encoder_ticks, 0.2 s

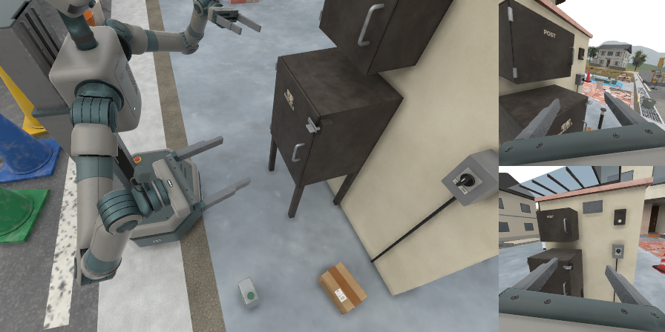R joints -14 54 69 128 -79 65 2, 444 -515 1036, 92 39 -7, 37 -91 -18, 117. L joints 50 41 -18 130 -109 56 28, 605 118 1038, 60 -80 -8, -76 -60 27, 109. Torso joints 478. Camera 415 -891 1522, 11 58 -80, 98 -19 1
1892,2660,2828,3504,1150,2783,2067,117,2612,2519,1840,3523,805,2688,2366,109,478

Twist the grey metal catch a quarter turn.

1902,2652,2774,3524,1110,2748,2002,109,2676,2478,1782,3542,723,2771,2441,93,478
